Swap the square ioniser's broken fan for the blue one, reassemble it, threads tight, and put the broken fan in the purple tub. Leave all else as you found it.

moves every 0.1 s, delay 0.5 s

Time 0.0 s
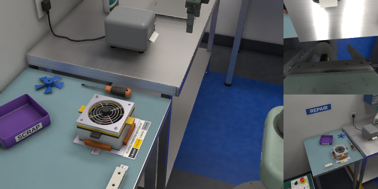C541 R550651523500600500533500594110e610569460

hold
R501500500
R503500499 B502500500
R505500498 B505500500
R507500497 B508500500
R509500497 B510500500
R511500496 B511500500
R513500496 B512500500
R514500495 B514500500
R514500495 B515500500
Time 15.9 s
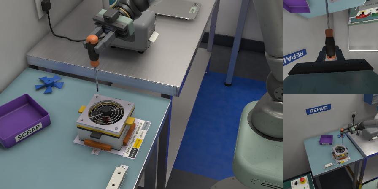C541 R469631451442523422580500440030e576573468

R500506500
R500506500
R500504500
R500504500
R500504500
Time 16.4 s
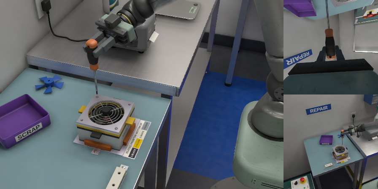C541 R468634452436523427575500434030e577573467

hold
hold
R500503499501495500500
R501503499501490500500
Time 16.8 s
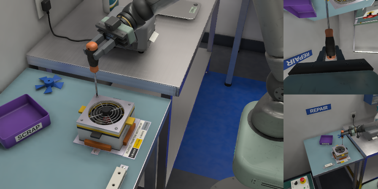C541 R467636453436523427575500434030e576574468

R500503499500488499500
R501503499500487500500
R501502499500487500500
R500502499500488500500
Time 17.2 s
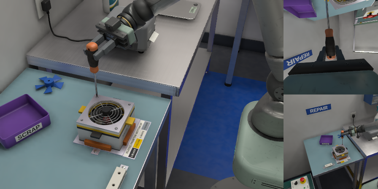C541 R468637453437523426576500435030e575574468

R500502499500487500500
R501502499500485500500
R501502499500484501500
R501502499500484501500
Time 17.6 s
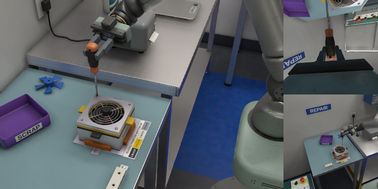C541 R468637452453523415588500452030e568578473

R501502499500484500500
R501502499500485500500
R502502499500485501500
R502502500499484501500
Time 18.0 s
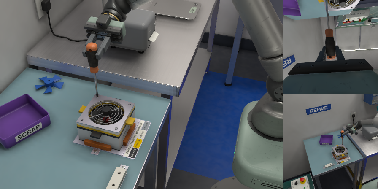C541 R468637452470523407595500469030e563582476

R501502500499484500500
R501502499500485500500
R501502499500491500500
hold
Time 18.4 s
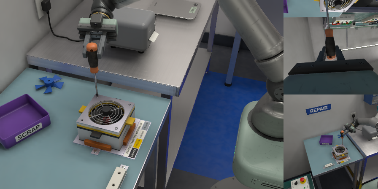C541 R469637452492524403600500492030e554590480

hold
hold
R499501499499504500500
R499500499499507500500
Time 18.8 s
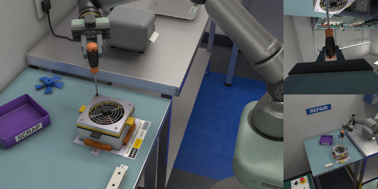C541 R470637452515524404599500515030e545600482

R499497499500505500500
R500492499
R501483500
R502477503
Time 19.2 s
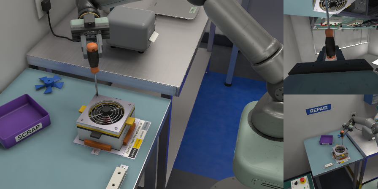C541 R470637452514523404599500515030e545600482

R506481507504497503500
R511489511507495506500
R514497515510493508500
R517503519512491509500
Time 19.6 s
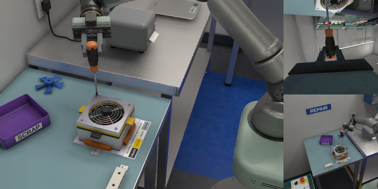C541 R470633452509523403600500509030e548596481

R517505520512491509500
R518506520513491509500
R516508518513491510500
R514511516513491510500
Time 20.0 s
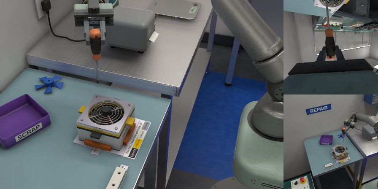C541 R474628456513533407599507516030e551593481

R511514515513491509500
R509516513513491509500
R507519510512491509500
R506522508513491510500
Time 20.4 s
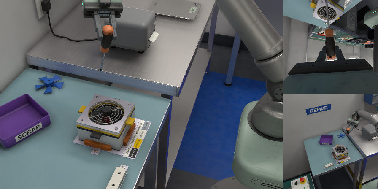C541 R481630465518553417594516531030e554590480

R504525507513490510500
R502526506513490509500
R501527506513491509500
R501527505513492510500
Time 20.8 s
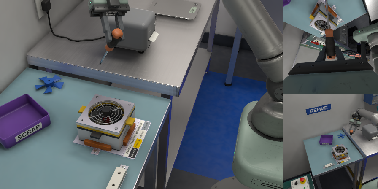C541 R486638471520570432586522547030e557586477

R501526505512492510500
R500526506512491510500
R500526506513491510500
R500526505513491510500
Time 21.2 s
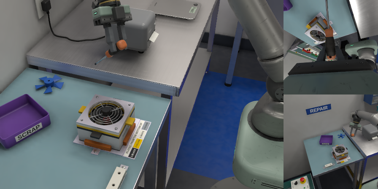C541 R487649473518585450574522563030e560583473

R500525505513491509500
R500525505513492509500
R500525505513492510500
R500525506513491510500
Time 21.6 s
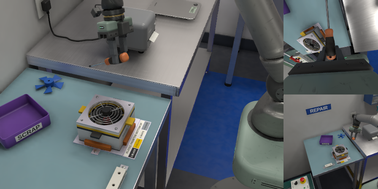C541 R487660476510593466563520575030e563580470

R500525505512491510500
R500525505512492509500
R500526503509494507500
R499528502506496505500
